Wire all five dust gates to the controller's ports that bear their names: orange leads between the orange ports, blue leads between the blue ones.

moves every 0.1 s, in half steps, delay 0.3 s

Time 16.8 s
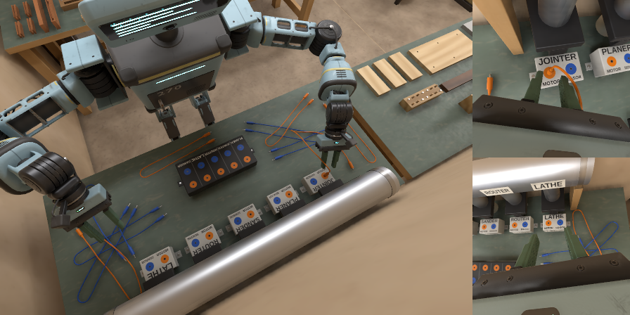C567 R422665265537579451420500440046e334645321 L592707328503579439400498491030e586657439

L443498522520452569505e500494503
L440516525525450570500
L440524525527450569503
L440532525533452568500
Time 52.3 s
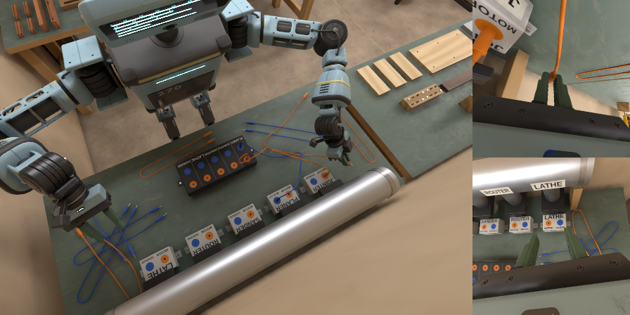C567 R422665265537579451420500440046e333644321 L615714335557574465548504588011e586648428

L398470497454446527500
L393486498450442529500
L388492497448442531500e495506461
L387494499447442532500e493506454
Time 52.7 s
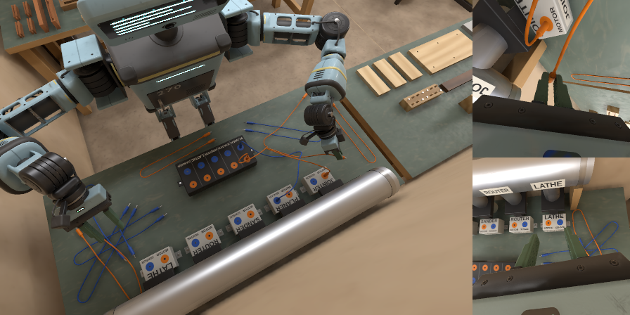C567 R422665265537579451420500440046e333643322 L599699335557573463518533593011e586644429

L389494500449442534500e489514446
L390494498449442534500e485518438
L390498498448442535500e478524427
L388496497448442535500
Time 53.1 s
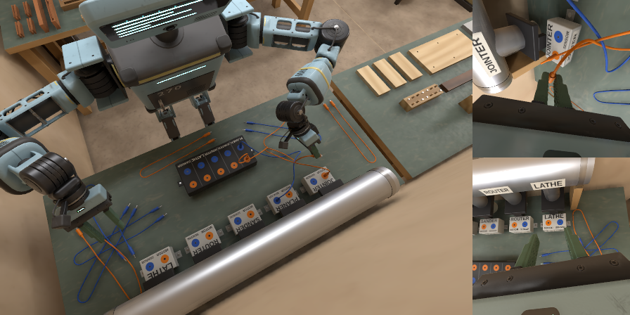C567 R422665265537579451420500440046e333644321 L575697335557572460470563571011e585646421

L387494499449444536500
L390494498449444536500
L399496500453448535500e445532417
L407496499456452531500e446488420
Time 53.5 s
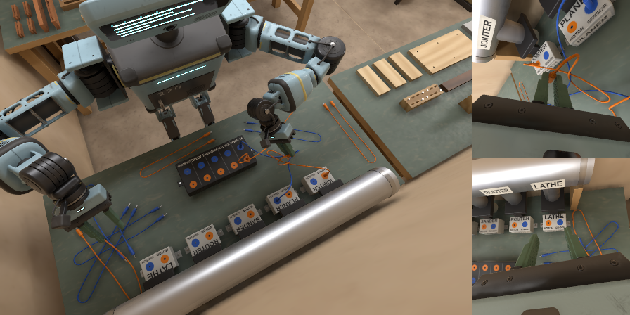C567 R422665265537579451420500440046e333644321 L547695335557570457428568516011e578653401

L410500499457454530500e440454421
L409510500457454533500e433450423
L409520500459456534500e422462427
L416540501461458531500e422490435
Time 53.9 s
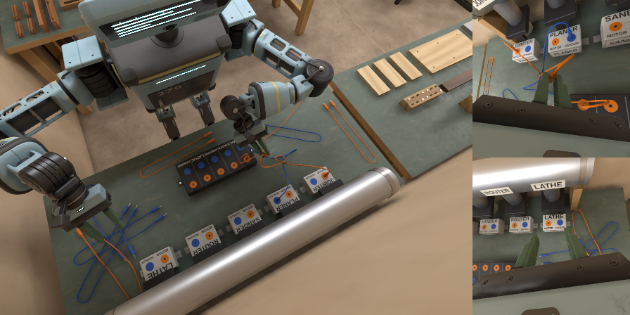C567 R422665265537579451420500440046e333644321 L528694335557569455418549471011e569655388

L428552498466464527500e429506448
L450560499477476520500e447510464
L472556501486486512500e458502475
L489544501492494507500e475494486
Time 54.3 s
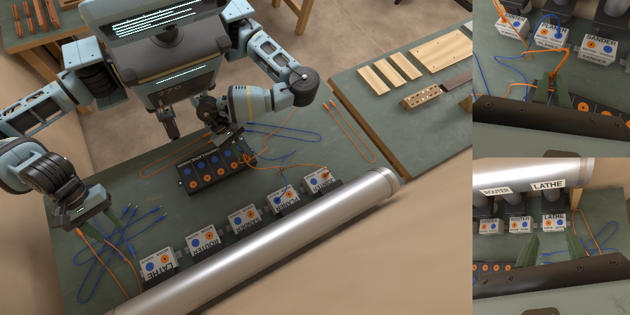C567 R422665265537579451420500440046e333644321 L509699335557567453426516434011e553648371

L497526500e489492494
L500512500
hold
hold
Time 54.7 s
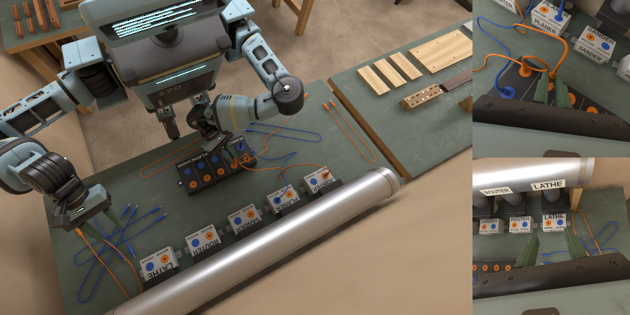C567 R422665265537579451420500440046e333644321 L501710335556567451434500424011e543649365

hold
hold
hold
hold
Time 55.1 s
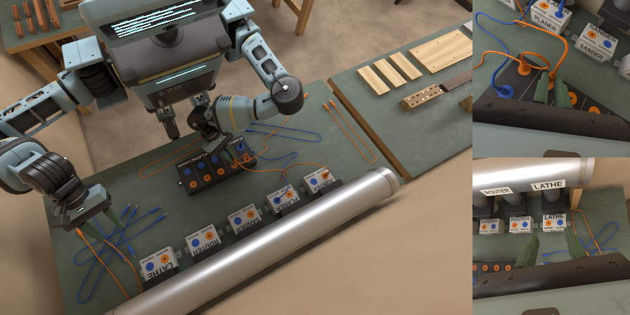C567 R422665265537579451420500440046e333644321 L501712335556567451434500425011e543649365

hold
hold
L500504500e494494498
L499510502e491490495
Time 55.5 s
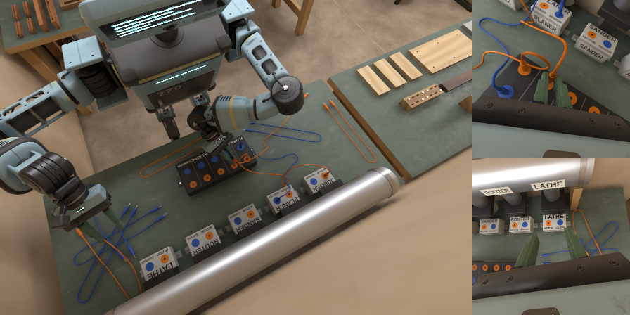C567 R422665265537579451420500440046e333644321 L501712335556567451434500425011e543649365

L499514502e489488494
L500518503e486494495
L500516500
L500514500
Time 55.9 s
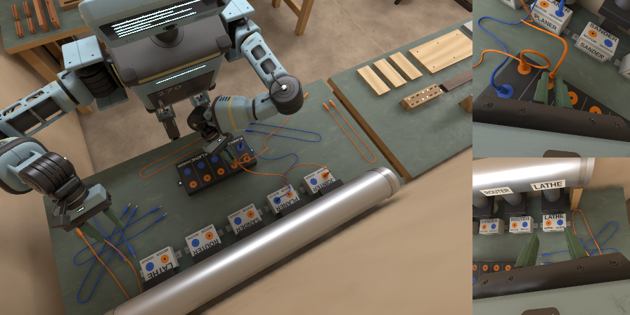C567 R422665265537579451420500440046e333644321 L501714335556567451434500425011e542647364

L500512500
L500512500
L500512500
L500510500502500501500
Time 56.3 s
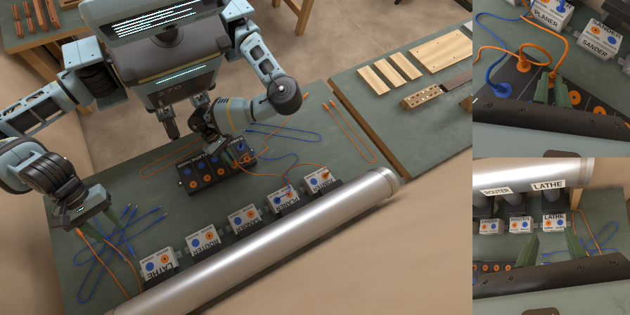C567 R422665265537579451420500440046e333644321 L501716335556567451434500425011e541647364

hold
hold
L500518500
L500526500
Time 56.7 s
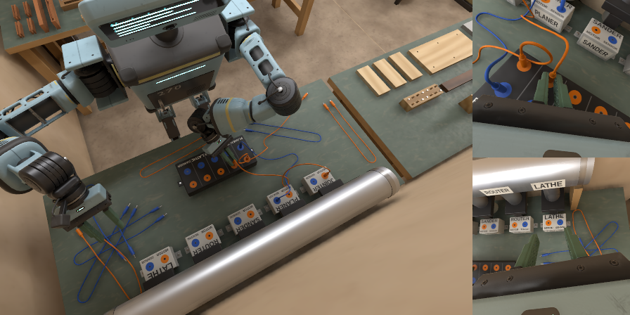C567 R422665265537579451420500440046e333644321 L501717335557566451435500424011e540648364

L500530500
L499526502
L499524502
L499518502
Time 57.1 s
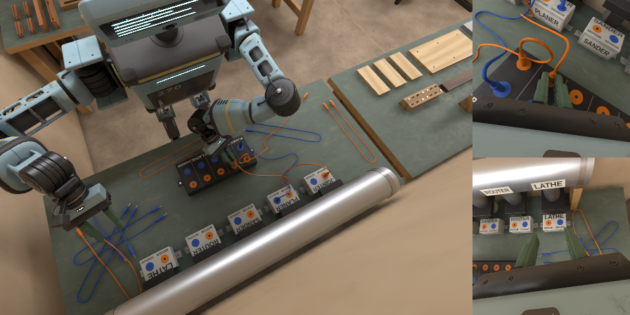C567 R422665265537579451420500440046e333644321 L501718335557565450435500424011e540649363

L499506502
L499498502
L499496502e503490502
hold
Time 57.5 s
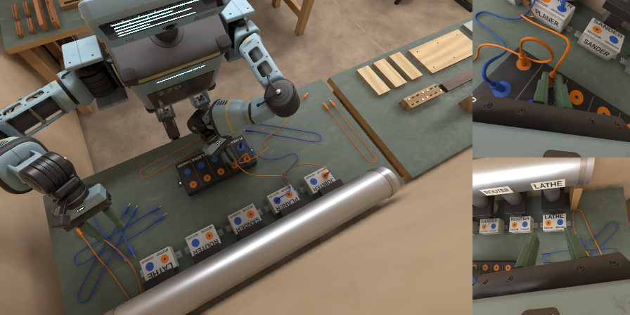C567 R422665265537579451420500440046e333644321 L501718335558565450435500424011e539650363

hold
hold
L499498502500500500515
L500500500500500500516
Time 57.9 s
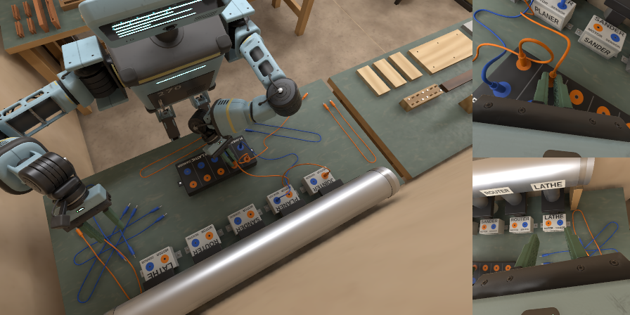C567 R422665265537579451420500440046e333644321 L501718335556567451434500424011e540649364

hold
L500500500
L495494504
L488484509
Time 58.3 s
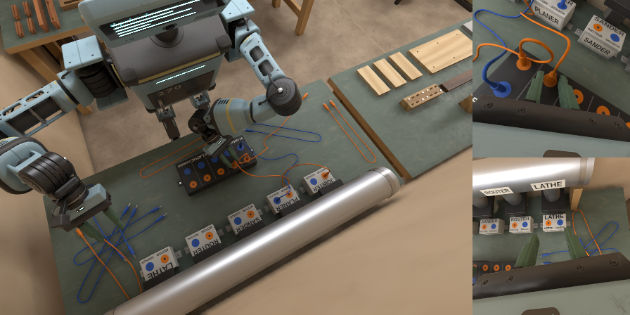C567 R422665265537579451420500440046e333644321 L501718335556567451434500425027e540649364

L483466515e481458493
L481446518502498501503e468422493
L488430519503498510500e487400510
L503428522504498521505e534416534
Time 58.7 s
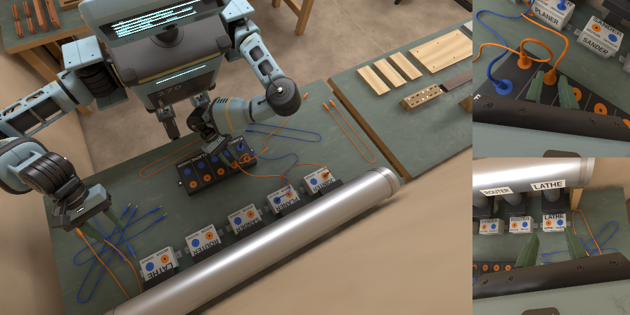C567 R422665265537579451420500440046e333644321 L499716336556567451435500424027e540648363

L524444528511494539500e595454563
L539464535516490555506e639486595
L544484541518488565500e645504620
L539496548521488567500e635522637
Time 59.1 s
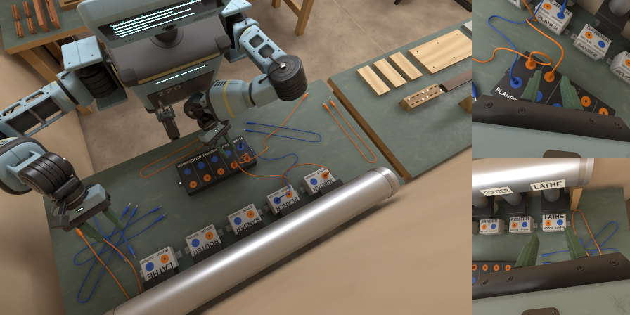C567 R422665265537579451420500440046e333644321 L498701341549574454436495424035e539630366

L534504557526486568504e618534649
L531504567529484570500e599544663
L527504579532484573500
L525512595537484574500
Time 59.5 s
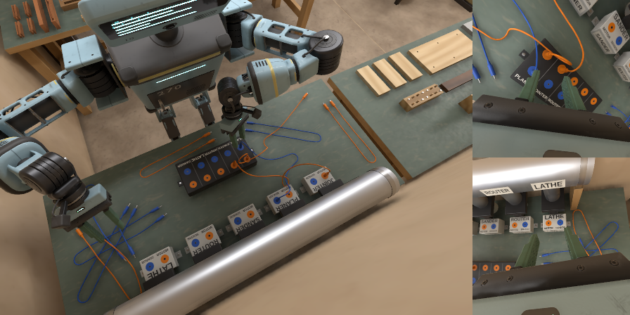C567 R422665265537579451420500440046e333643322 L507698351511594469449479416045e569630390

L523524604538484572500
L525538602540484569500
L523552594539488561500
L523564578533492548500
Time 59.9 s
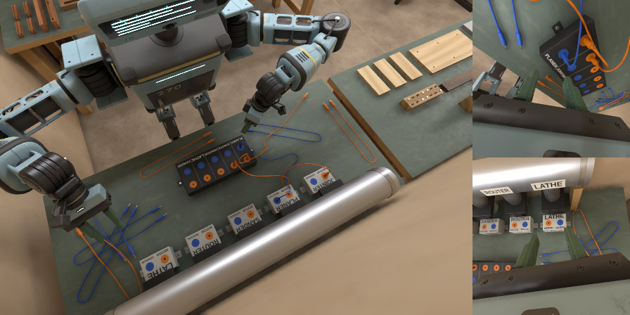C567 R422665265537579451420500440046e333643322 L513700369461592491472479406045e585642426

L519562557525496537500
L513546535516498522500
L507528518510500510500
L502514507
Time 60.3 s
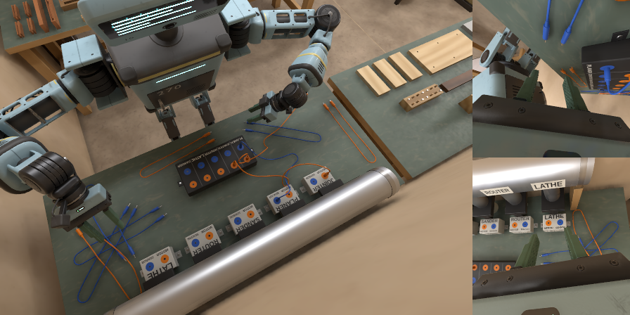C567 R422665265537579451420500440046e333643322 L518711387427568507486496401045e585653452

hold
hold
hold
L500510500500500500495
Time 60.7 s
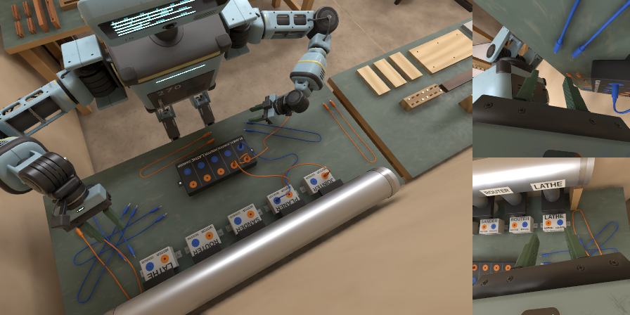C567 R422665265537579451420500440046e333643322 L519717391422561511487500401045e585655454

L500524500499498502485
L500540497
L500550497
L501550498
L502542501
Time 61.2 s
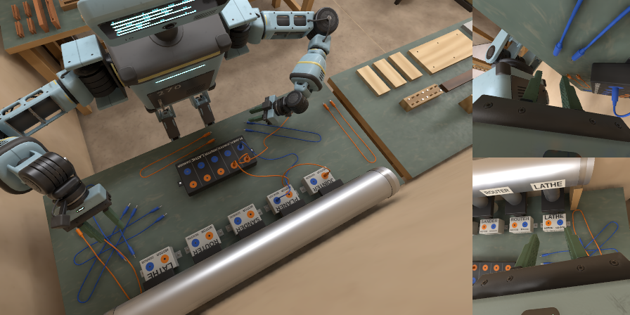C567 R422665265537579451420500440046e333643322 L519719391422561510487500401030e585656454

L500528500
L500514500500498500497
L500506500
L500502500500500500500
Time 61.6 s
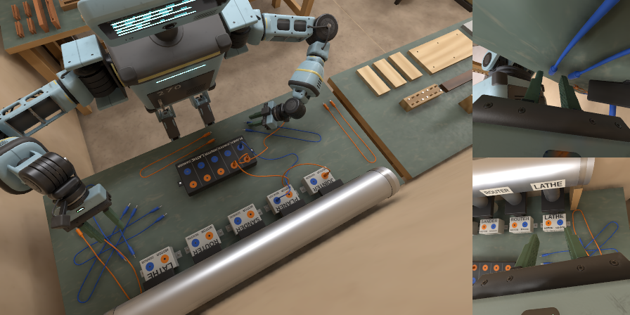C567 R422665265537579451420500440046e333643322 L519729390421561510488500401030e585660450

L500502500500500500473
hold
hold
hold
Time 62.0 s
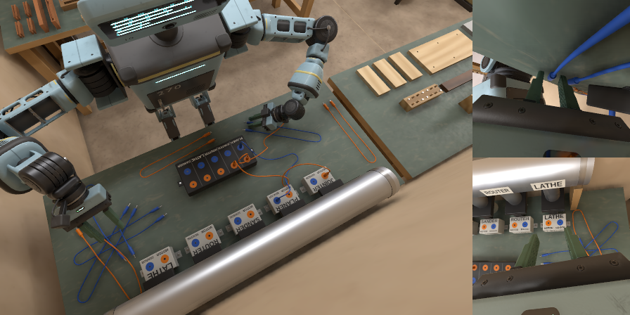C567 R422665265537579451420500440046e333643322 L519731390421561509488500401027e585660449

hold
hold
L500492500
L500478500
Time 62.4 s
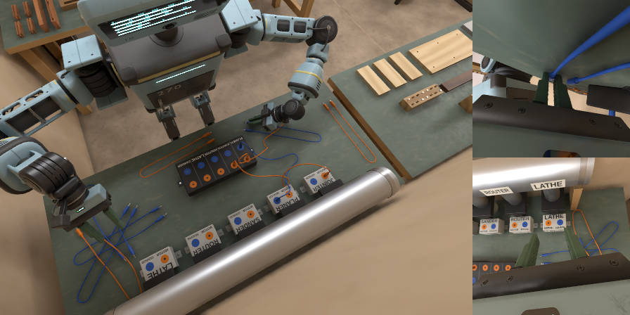C567 R422665265537579451420500440046e333643322 L519731390421561509488500401010e585660450

L498456499498500499500
L495438496498500496500
L488426483495502486500e504470505
L480420467490504474500
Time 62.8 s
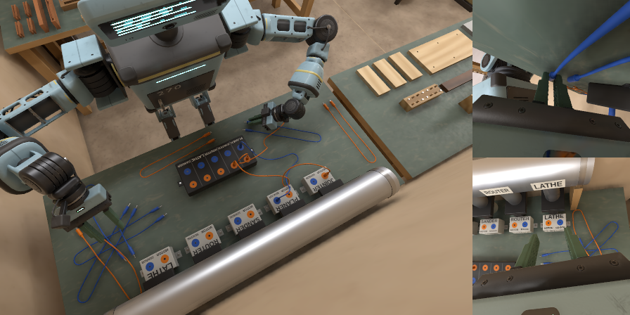C567 R422665265537579451420500440046e333643322 L519729390421561509489500401010e585660450

L470422447483506457500
L464428432477506444500
L463438423475508435500
L466444420474508432500
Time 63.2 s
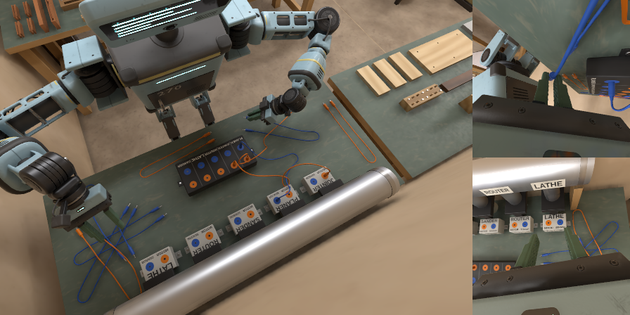C567 R422665265537579451420500440046e333644321 L517714387428570507487497401010e586654451

L466454423477508432500
L467464432480508434500
L466474439482510435500
L466490446485510438500
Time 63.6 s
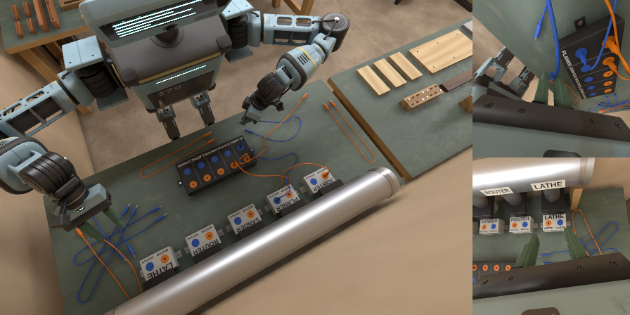C567 R422665265537579451420500440046e333644321 L509700371468595496477488403010e585642424

L464502452486510439500e367440367
L465520458487508442500e354460382
L464540462487508445500
L471558472491506455500
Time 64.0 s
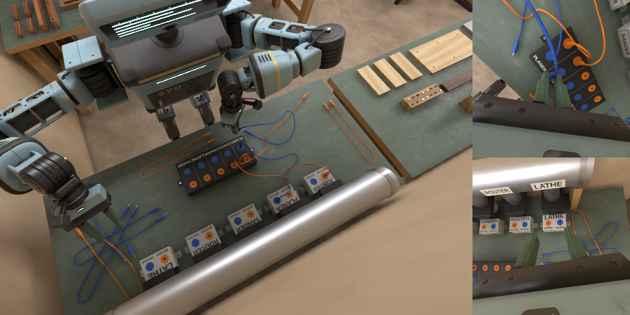C567 R422665265537579451420500440046e333644321 L502694358515597483464490407010e566625389

L481566483496504472500
L492556491498502486500
L498540499
L499522502
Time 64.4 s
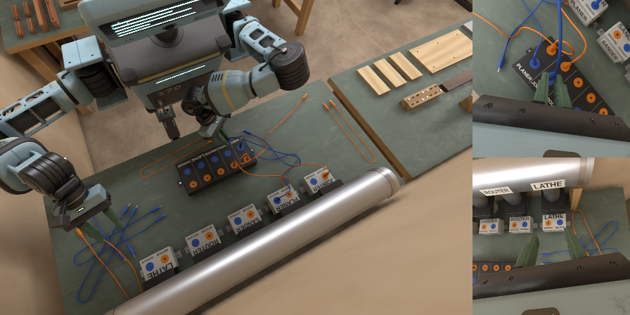C567 R422665265537579451420500440046e333644321 L494702350551582474457498410010e536622367

hold
hold
hold
hold
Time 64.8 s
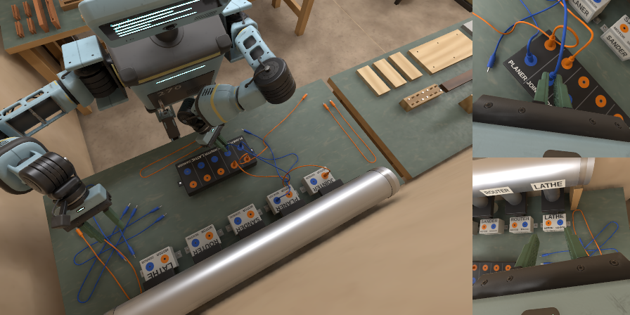C567 R422665265537579451420500440046e333644321 L493712349556578473456500410010e529629362

L502506501
L502512501
L500516503500500503500
L500516503
L502516501e497506498
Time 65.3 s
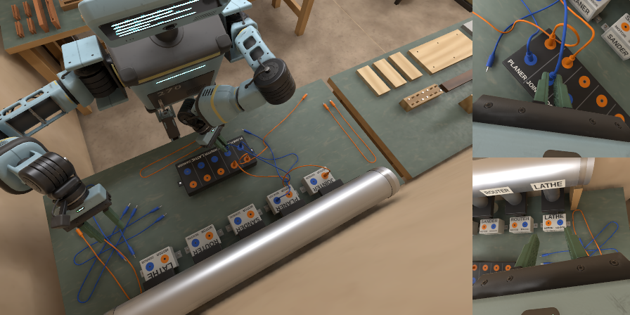C567 R422665265537579451420500440046e333644321 L493713349556579473456500410010e529629362

L500516500e495504496
L498512499
L499512502
hold
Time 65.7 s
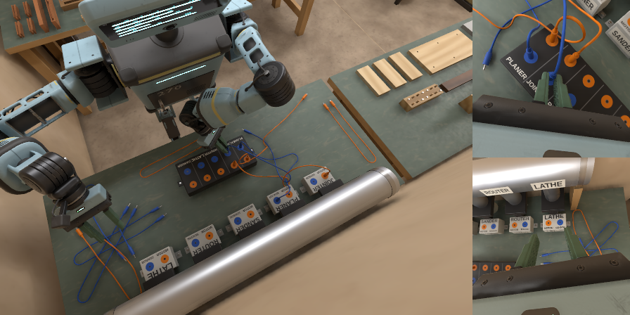C567 R422665265537579451420500440046e333644321 L494716349555579473456499410010e530631361

L499506502502502501500
hold
hold
L499512502
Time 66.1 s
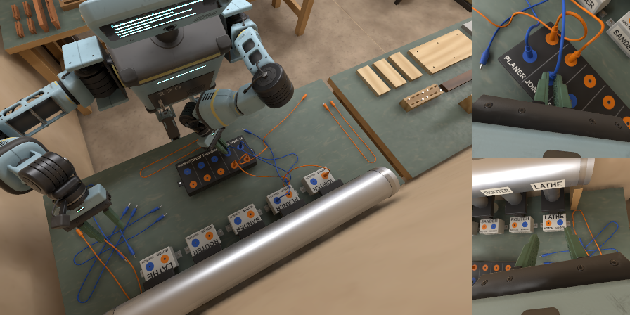C567 R422665265537579451420500440046e333644321 L494717349555579473456499410010e529632361

L499520502
L499526502
L502530501
L500522503
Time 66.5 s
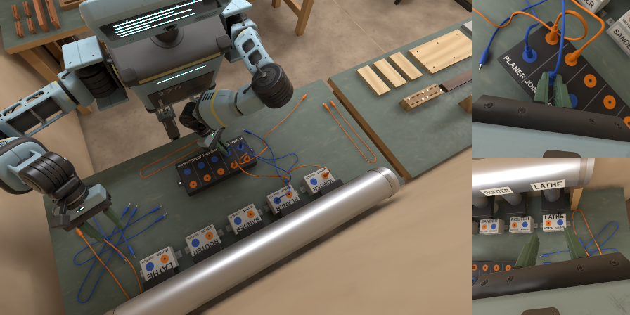C567 R422665265537579451420500440046e333644321 L494718349555579472456500410010e528633361

L499518502
L499508502
L499498502
L499496502
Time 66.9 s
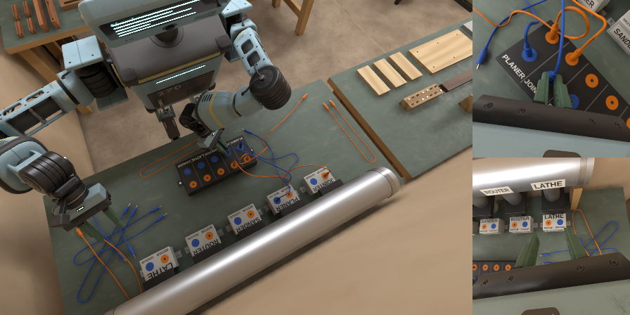C567 R422665265537579451420500440046e333644321 L494719349557577472456499410010e527634360

hold
L499496502
hold
L499496502500500500516
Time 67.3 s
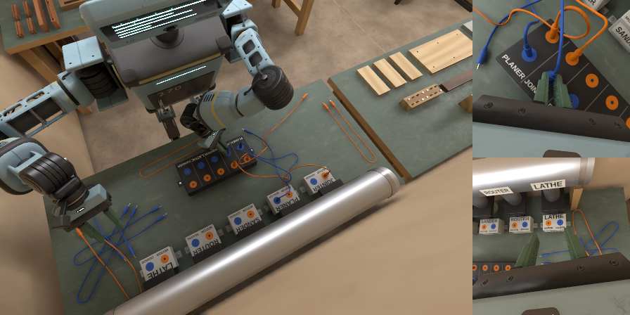C567 R422665265537579451420500440046e333644321 L494719349555579473456500410010e529634360

L499498502
L500502500
hold
L500500500
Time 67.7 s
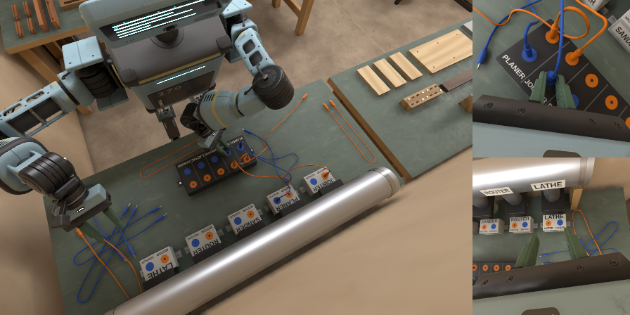C567 R422665265537579451420500440046e333644321 L494719349554579473456500410025e529634361

L495494504
L491484505
L484462508e488474503
L480442510502500501504e495462506
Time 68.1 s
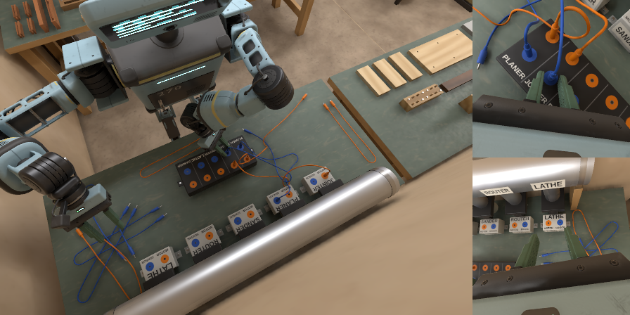C567 R422665265537579451420500440046e333644321 L494719349554579473456500410026e529634361

Re500498500 L487430513504500508500e520454520
L504428518509500517505
L521446529520500533500
L533466538529500550507
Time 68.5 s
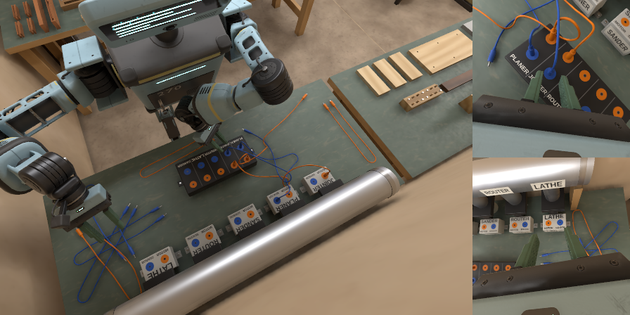C567 R422665265537579451420500440046e333644321 L490709351553580473456500410030e528629361

L540486546535500560500e655524604
L539498551535500562503e645540620
L536502551535502565500
L538502552536502568500
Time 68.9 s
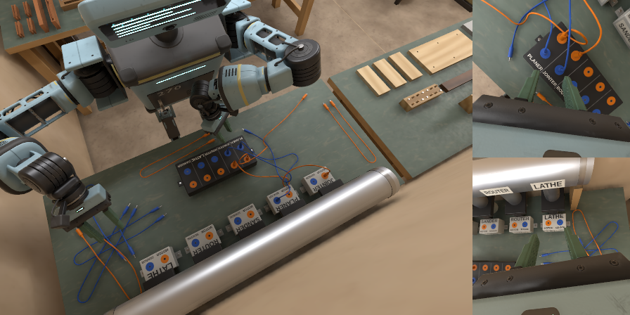C567 R422665265537579451420500440046e333644321 L495699358527595488455501411042e549624374

L544504554537500569500
L548506552539502571500
L549520548534502567500
L545540540530502559500
